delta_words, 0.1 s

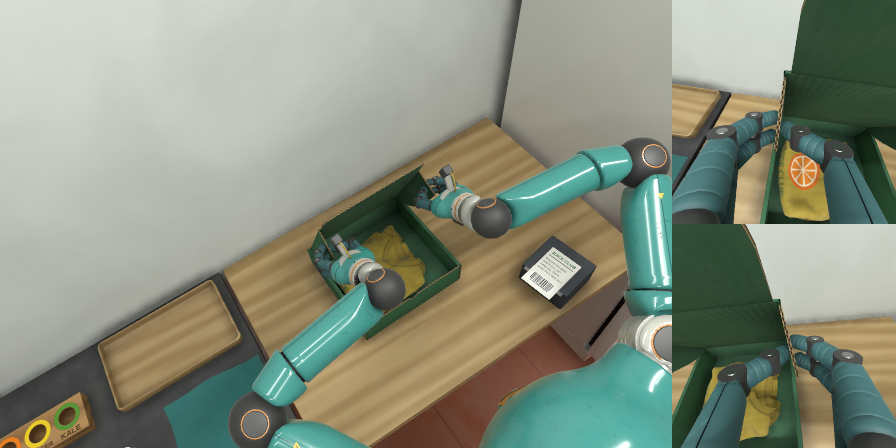R 60 940 686, -44 54 71, 86 4 50, 0, tips 0 0 143, 12 13 146, -12 17 146. L -149 942 555, -49 54 69, 80 -3 60, 0, tips 0 2 143, 12 -12 146, -12 -14 145. Base. Camera 1189, -12 83 54, 99 15 0

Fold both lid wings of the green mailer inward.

R right 1 down 4 away 1 tipaway 0t500508495i500490496m500491497 L right 1 down 1 tipaway 0t500491495i500511496m500508497 B500500500
